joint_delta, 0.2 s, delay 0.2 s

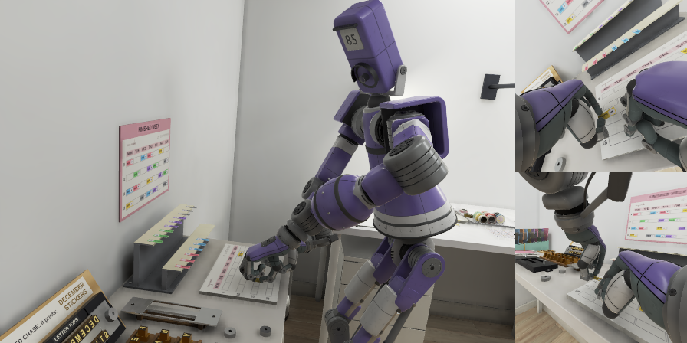R joints 47 -2 -86 81 -46 -50 113, 389 268 39, 35 60 -72, 87 9 49, 0, tips 21 44 80, 18 45 124, 6 43 74, -10 40 66. L joints 95 73 -118 115 12 -41 86, 434 309 37, 6 4 -100, -100 3 -6, 0, tips 17 -35 107, 19 -56 108, 6 -44 69, -10 -41 61. Torso joints 476. Base. Camera 520 1203 519, -7 -98 -21, -100 6 8

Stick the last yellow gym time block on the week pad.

R500500500500499499500500t500501500i500502500m500500500r500500500 L472541480495426601471499t500497499i500502499m500500500r500500501 B500500500
